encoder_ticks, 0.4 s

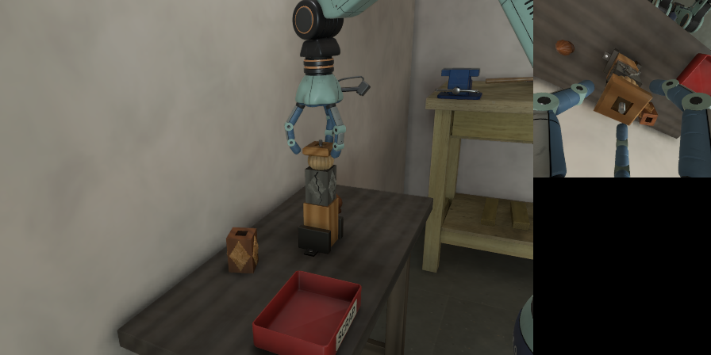R joints 31 12 96 6 63 -111, 398 -240 227, -1 -1 -100, 22 98 -1, 81, tips 0 -49 146, 42 24 147, -42 24 147. Torso joints 168. Camera 233 638 469, 29 -90 -33, -95 -29 -5
2405,2189,3140,2114,2760,784,81,0,-49,146,42,24,147,-42,24,147,168

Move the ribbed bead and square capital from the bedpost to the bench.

2403,2207,3166,2118,2716,780,81,0,-48,147,42,24,147,-42,24,147,168
